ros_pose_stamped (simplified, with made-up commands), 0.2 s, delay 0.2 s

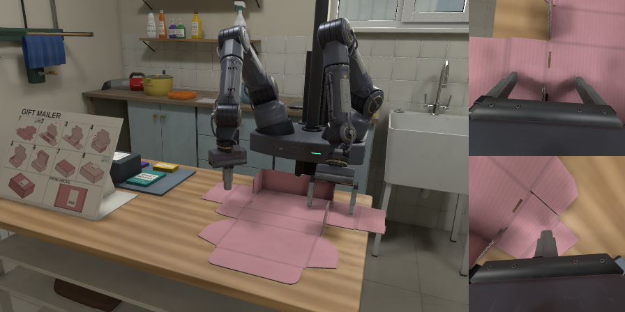R 555 -147 49, 0 0 -100, 72 -70 0, 0. L 506 165 18, 49 0 -87, 1 -100 0, 110. Base. Camera 1515 272 498, -88 -36 -32, -39 92 1
right_pose: {position: {x: 0.5546, y: -0.1469, z: 0.0492}, orientation: {x: -0.921, y: -0.389, z: 0.001, w: 0.001}}
right_gripper: {position: 0.0000}
left_pose: {position: {x: 0.5063, y: 0.1651, z: 0.0182}, orientation: {x: -0.967, y: -0.003, z: -0.255, w: 0.000}}
left_gripper: {position: 0.1098}
base: {forward: 0.0000, left: 0.0000, turn_left: 0.000}

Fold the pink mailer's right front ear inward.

right_pose: {position: {x: 0.6251, y: -0.1659, z: 0.0279}, orientation: {x: -0.921, y: -0.389, z: 0.001, w: -0.001}}
left_pose: {position: {x: 0.5040, y: 0.1656, z: 0.0070}, orientation: {x: -0.964, y: -0.006, z: -0.267, w: 0.003}}
